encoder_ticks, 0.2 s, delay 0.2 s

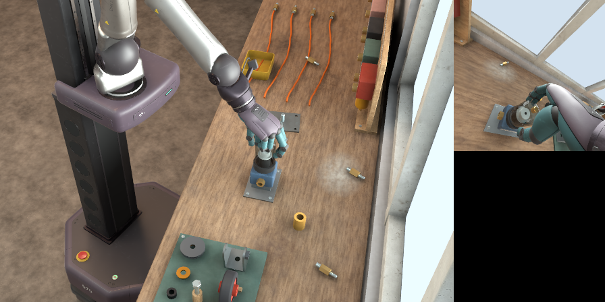R joints 16 16 16 115 2 13 -10, 527 13 138, -1 0 -100, 99 10 -1, 56, tips 15 11 125, 23 82 125, 6 82 125, -10 40 66, -22 39 59. Torso joints 682. Base. Camera 1037 -911 1179, -39 58 -71, 82 57 1
2235,2228,2232,3361,2075,2200,1932,56,15,11,125,23,82,125,6,82,125,-10,40,66,-22,39,59,682,0,0,2048

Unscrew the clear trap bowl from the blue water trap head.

1796,2230,1836,3360,1691,2254,2642,56,15,11,125,23,82,125,6,82,125,-10,40,66,-21,39,59,683,0,0,2048
